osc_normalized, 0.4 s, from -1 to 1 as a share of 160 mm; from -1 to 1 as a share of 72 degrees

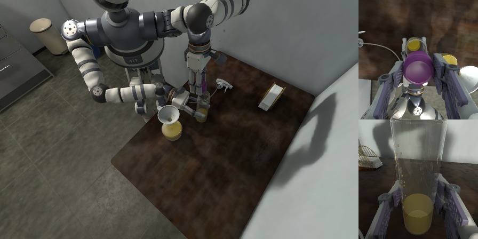R 404 318 77, 55 82 -17, 83 -56 1, 50. L 385 294 246, 14 3 -99, 82 -57 10, 50. Camera 778 205 737, -46 0 -89, 10 99 -6

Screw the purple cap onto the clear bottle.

[0.000, 0.000, 0.000, 0.000, 0.000, 0.000, 0.32, 0.054, 0.096, -0.093, 0.000, 0.000, 0.000, 0.33]
